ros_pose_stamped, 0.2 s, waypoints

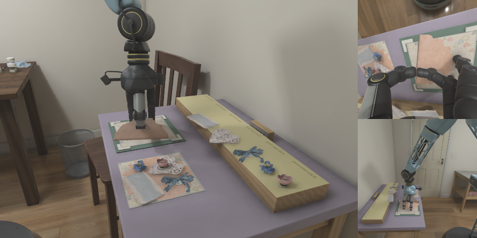R 672 29 44, 0 -22 -98, -1 98 -22, 0, tips 0 -13 157, 30 95 176, 0 6 157, -30 94 176. Base. Camera 708 -638 373, 10 90 -42, 99 -10 1
pose: {position: {x: 0.6716, y: 0.0286, z: 0.0436}, orientation: {x: 0.004, y: -0.994, z: 0.109, w: 0.001}}
gripper: {position: 0.0000}
thumb: {thumb_x: 0.0000, thumb_y: -0.0128, thumb_z: 0.1568}
index: {index_x: 0.0303, index_y: 0.0953, index_z: 0.1759}
middle: {middle_x: 0.0000, middle_y: 0.0061, middle_z: 0.1575}
ring: {ring_x: -0.0303, ring_y: 0.0945, ring_z: 0.1763}
base: {forward: 0.0000, left: 0.0000, turn_left: 0.000}

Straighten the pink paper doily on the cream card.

pose: {position: {x: 0.6716, y: 0.0285, z: 0.0425}, orientation: {x: 0.004, y: -0.993, z: 0.116, w: 0.001}}
thumb: {thumb_x: 0.0000, thumb_y: -0.0074, thumb_z: 0.1541}
middle: {middle_x: 0.0000, middle_y: -0.0029, middle_z: 0.1525}
ring: {ring_x: -0.0303, ring_y: 0.0947, ring_z: 0.1766}
